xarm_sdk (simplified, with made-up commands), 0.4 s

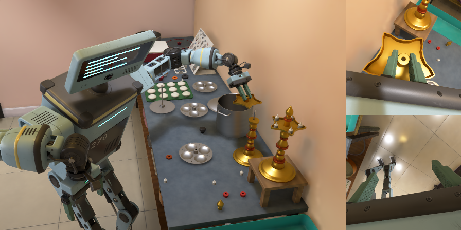R 373 -374 383, 0 0 -100, 0 -100 0, 110. L 500 590 340, 66 -31 -68, -44 -90 -2, 22. Base. Camera 994 -837 1169, -46 71 -54, 84 55 0
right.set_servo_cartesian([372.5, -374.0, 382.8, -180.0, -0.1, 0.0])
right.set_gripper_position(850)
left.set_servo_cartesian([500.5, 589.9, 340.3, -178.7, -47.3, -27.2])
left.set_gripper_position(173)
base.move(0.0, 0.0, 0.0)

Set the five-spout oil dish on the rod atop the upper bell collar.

right.set_servo_cartesian([372.8, -374.2, 382.6, -180.0, -0.1, 0.0])
left.set_servo_cartesian([546.2, 567.4, 338.3, -179.1, -49.4, -26.4])
left.set_gripper_position(0)
base.move(-0.1, 0.1, 0.0)
